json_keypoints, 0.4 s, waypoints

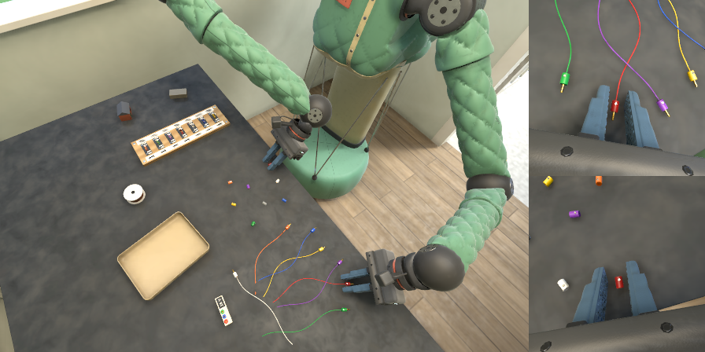R 637 131 16, 62 -18 -77, -28 -96 0, 22. L 745 513 16, 48 -45 -75, -68 -73 0, 18. Camera 998 452 742, -37 -35 -86, -72 70 3
{"right": {"points": [563.4, 152.6, 107.7, 643.2, 151.7, 15.6, 631.6, 111.1, 15.6]}, "left": {"points": [687.8, 566.5, 106.1, 732.2, 498.7, 15.7, 758.3, 526.7, 15.6]}}

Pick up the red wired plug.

{"right": {"points": [564.3, 152.2, 107.9, 641.0, 140.6, 15.8, 635.5, 121.2, 15.8]}, "left": {"points": [690.0, 566.1, 106.4, 739.4, 504.9, 15.3, 753.3, 519.6, 15.2]}}
